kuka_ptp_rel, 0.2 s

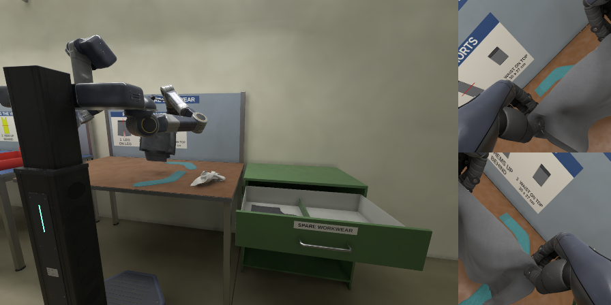R joints 27 94 -51 88 66 -102 36, 536 -100 1167, 0 -1 -100, 97 26 0, 0, tips 22 44 122, 21 60 127, 4 54 125, -12 48 122, -28 50 109. L joints 31 101 -59 90 72 -96 44, 531 99 1168, 1 0 -100, -98 19 -1, 3, tips 17 -38 124, 22 -57 127, 3 -55 126, -13 -49 123, -28 -49 110. Torso joints 560. Base. Camera -580 -694 1199, 97 16 -18, 17 -99 1

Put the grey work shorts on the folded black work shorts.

R: PTP_REL {A1 -0.01, A2 0.04, A3 0.03, A4 0.12, A5 0.02, A6 -0.08, A7 0.11}
L: PTP_REL {A1 0.09, A2 0.01, A3 0.08, A4 0.15, A5 0.04, A6 -0.06, A7 0.06}
L: GRIP(0.0)
SET_base({forward -8.2, left -61.4, turn_left 0.10})
